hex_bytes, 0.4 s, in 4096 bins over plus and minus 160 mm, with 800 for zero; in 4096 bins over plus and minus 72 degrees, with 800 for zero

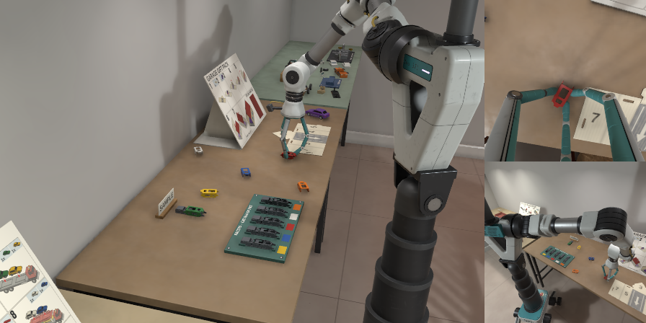R 196 731 1710, 0 100 0, 53 0 85, 26, tips 0 -24 199, 14 10 199, -14 10 198. Base. Camera 746, 1 41 91, 100 -3 0

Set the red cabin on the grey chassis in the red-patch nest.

8007FE7C6800800800EFB800800800800800800800800800800800800
